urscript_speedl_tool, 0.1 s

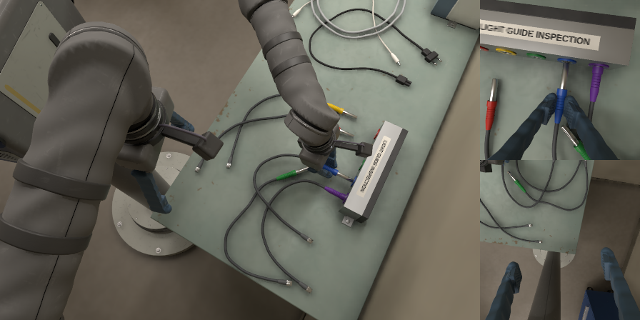R -144 502 181, 0 100 0, -21 0 -98, 124. L 164 791 270, 28 96 -5, -50 10 -86, 11. Camera 829, -6 93 35, 100 7 0

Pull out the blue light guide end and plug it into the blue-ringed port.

speedl(in_tool([0.000, 0.000, 0.000, 0.00, 0.00, 0.00]), a=5) # right
rq_move(0) # right
speedl(in_tool([0.010, -0.003, 0.008, 0.00, 0.00, 0.00]), a=5) # left
rq_move(255) # left
